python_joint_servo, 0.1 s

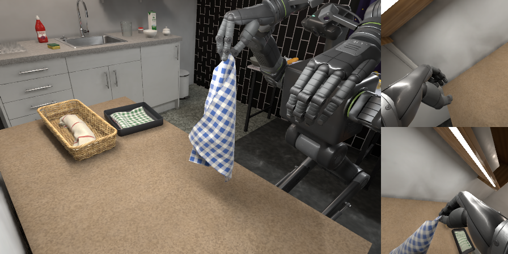R joints 137 -11 -82 49 60 -100 73, 579 73 463, 38 -7 -92, 86 -35 37, 0, tips 14 40 125, 21 50 125, 4 47 125, -13 47 122, -28 49 110. L joints 125 50 -70 85 72 -89 42, 579 310 420, 28 -6 -96, -95 -16 -27, 34, tips 15 -22 125, 21 -71 125, 4 -72 125, -13 -72 122, -28 -74 110. Torso joints 196. Base. Camera 937 552 603, -42 -76 -50, -88 47 4
right.servo_j([2.399, -0.190, -1.423, 0.848, 1.053, -1.742, 1.271])
right.gripper.move(0.000)
right.move_thumb(0.014, 0.040, 0.125)
right.move_index(0.021, 0.050, 0.125)
right.move_middle(0.004, 0.047, 0.125)
right.move_ring(-0.013, 0.047, 0.122)
right.move_little(-0.028, 0.049, 0.110)
left.servo_j([2.184, 0.877, -1.220, 1.486, 1.250, -1.560, 0.725])
left.gripper.move(0.034)
left.move_thumb(0.015, -0.022, 0.125)
left.move_index(0.021, -0.071, 0.125)
left.move_middle(0.004, -0.072, 0.125)
left.move_ring(-0.013, -0.072, 0.122)
left.move_little(-0.028, -0.074, 0.110)
torso.move(0.196)
base.move(0.000, 0.000, 0.000)

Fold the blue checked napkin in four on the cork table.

right.move_thumb(0.017, 0.057, 0.119)
right.move_index(0.020, 0.039, 0.122)
right.move_middle(0.005, 0.043, 0.123)
left.servo_j([2.189, 0.888, -1.213, 1.475, 1.256, -1.564, 0.703])
left.gripper.move(0.035)
left.move_index(0.021, -0.072, 0.125)
left.move_middle(0.004, -0.071, 0.125)
left.move_ring(-0.012, -0.072, 0.121)
